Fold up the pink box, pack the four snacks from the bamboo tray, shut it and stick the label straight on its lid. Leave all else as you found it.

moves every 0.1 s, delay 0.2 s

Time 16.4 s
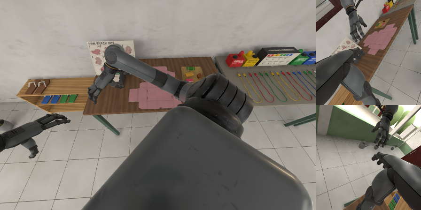C559 R438620333494600496422493437096t517463607i532630606m506631607r479631604e536604325 L390620275503600506454507411096t517537606i532370606m506369607r479369604e415604180 E450559

B493502417
B493502418
B493502420
B494502422
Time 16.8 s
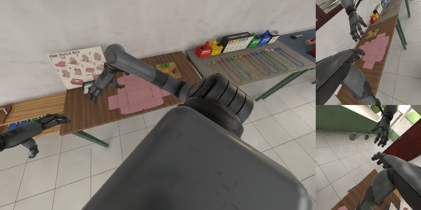C559 R438620333495600496422493437096t517463607i532630606m506631607r479631604e539604324 L390620275503600506454507411096t517537606i532370606m506369607r479369604e415604182 E450559

B494502425
B495502430
B495502435
B496502441
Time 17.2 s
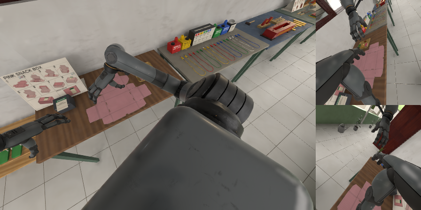C559 R438620333494600496422493437096t517463607i532630606m506631607r479631604e536604325 L390620275503600506454507411096t517537606i532370606m506369607r479369604e415604180 E450559

L499500499 B496502446
R499500499 B497502453
B497502460
L500500499 B498502468
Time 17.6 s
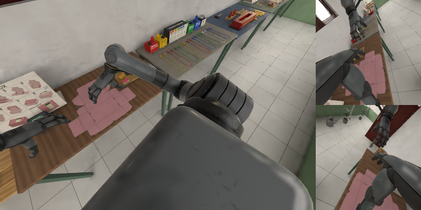C559 R438620332494600496422493437096t517463607i532630606m506631607r479631604e538604324 L390620275503600506454507411096t517537606i532370606m506369607r479369604e415604181 E450559

B499502476
R499500499 L499500499 B500502485
L498500498 B501502492
B507502497
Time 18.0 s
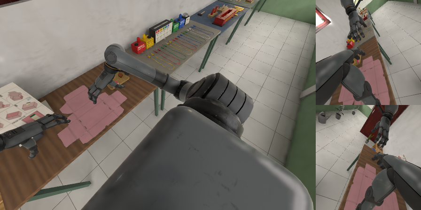C559 R437620332494600496422493437096t517463607i532630606m506631607r479631604e536604325 L390620275503600506454507411096t517537606i532370606m506369607r479369604e415604179 E450559

B520502499
L498501501 B536502496
R495502503 B547501488
R494504505499500499500 B553500485
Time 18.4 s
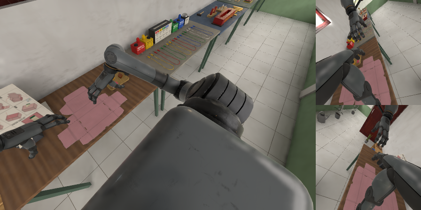C559 R437619333494600496422493437096t517463607i532630606m506631607r479631604e534604326 L389619275503600506454507411096t517537606i532370606m506369607r479369604e414604180 E450559

B554499487
B550499489
B540499491
B526499492
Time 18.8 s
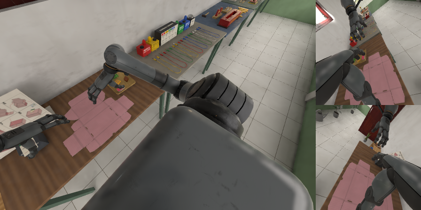C560 R438620332495600495422493437096t517463607i532630606m506631607r479631604e535604325 L390620274504600506454507411096t517537606i532370606m506369607r479369604e415604180 E450559

B511499492
hold
hold
hold
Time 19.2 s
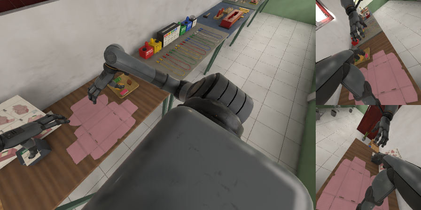C559 R438620332495600495422493437096t517463607i532630606m506631607r479631604e537604324 L390621274504600506454507411096t517537606i532370606m506369607r479369604e417604179 E450559

hold
hold
hold
hold
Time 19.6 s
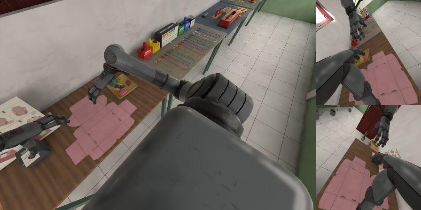C559 R437620332494600496422493437096t517463607i532630606m506631607r479631604e535604325 L389620274503600506454507411096t517537606i532370606m506369607r479369604e415604180 E450559

hold
hold
B500500500
R499504500e500503500 L499504500e500503500
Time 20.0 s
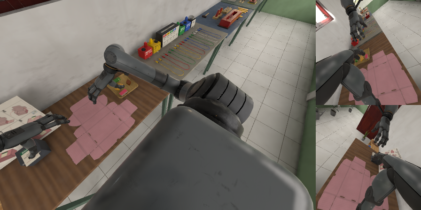C559 R437620332495600496422493437096t517463607i532630606m506631607r479631604e535604325 L389620274503600506454507411096t517537606i532370606m506369607r479369604e415604179 E450559

R499509500e500509500 L499509500e500509500
R500515500e500515500 L500515500e500515500
R501520500e500519500 L501520500e500519500
R501525500e501522499 L501525500e501522499
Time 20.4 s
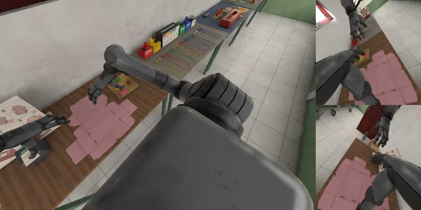C559 R437620332495600496422493437096t517463607i532630606m506631607r479631604e536605325 L389620274503600506454507411096t517537606i532370606m506369607r479369604e416605179 E450559

R500526500e501523499 L500526500e501523499
R499523500e500522500 L500523500e500522500
R500521500e499521500 L500521500e500522501
R500520500e500521500 L500520500e500521501
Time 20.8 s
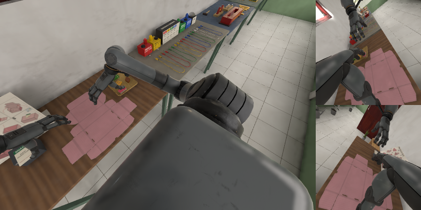C559 R437622332495600496422493437096t517463607i532630606m506631607r479631604e536606325 L390622274503600506455507411096t517537606i532370606m506369607r479369604e416606179 E450559

R501520500e500521500 L500520500e500521500
R500521500e500521500 L500521500e500521500
R500521500e500521500 L500521500e500521500
R500521500e500521500 L500521500e500521500
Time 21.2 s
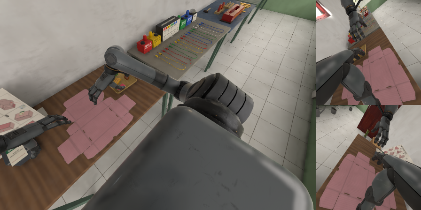C559 R437622332495600496422493437096t517463607i532630606m506631607r479631604e536606325 L389622274503600506454507411096t517537606i532370606m506369607r479369604e416606179 E450559

R500520500e500521500 L500520500e500521500
R500520500e500521500 L500520500e500521500
R500521499e500521500 L501521500e500521500
R500520499e500521500 L501520500e500520500
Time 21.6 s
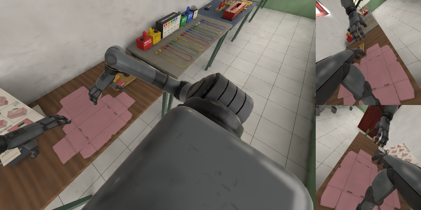C559 R437622332495600496422493437096t517463607i532630606m506631607r479631604e536604324 L389622274503600506454507411096t517537606i532370606m506369607r479369604e416605179 E450559

R500519500e500520500 L500519500e500520500
R500516500e499519501 L500516500e499519500
R500512500e499517502 L500512500e498517501
hold
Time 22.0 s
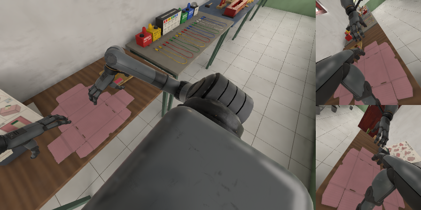C559 R437622332495600496422493437096t517463607i532630606m506631607r479631604e536605325 L390622274503600506454507411096t517537606i532370606m506369607r479369604e416606179 E450559

hold
hold
hold
hold
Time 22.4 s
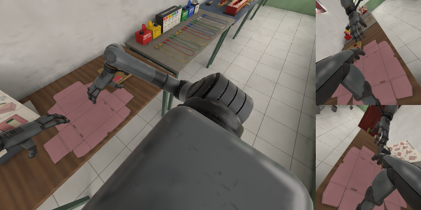C559 R437620332495600496422493437096t517463607i532630606m506631607r479631604e536604325 L390620274503600506454507411096t517537606i532370606m506369607r479369604e415604179 E450559

E501500
E515498
E542494
E577488
E607483
